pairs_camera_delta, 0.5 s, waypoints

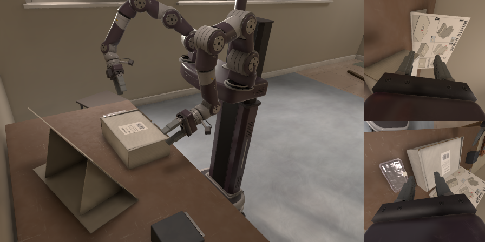R -299 -151 1308, 30 95 -4, 48 -19 -86, 50. L -56 60 1018, -79 55 -29, -26 -71 -65, 50. Base. Camera 725, 5 -86 -50

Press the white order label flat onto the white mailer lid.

R: position x=-3 y=-2 z=+3 rotation rx=+0.4 ry=-0.1 rz=+0.1 | L: position x=+0 y=+0 z=+0 rotation rx=+0.0 ry=+0.0 rz=+0.0
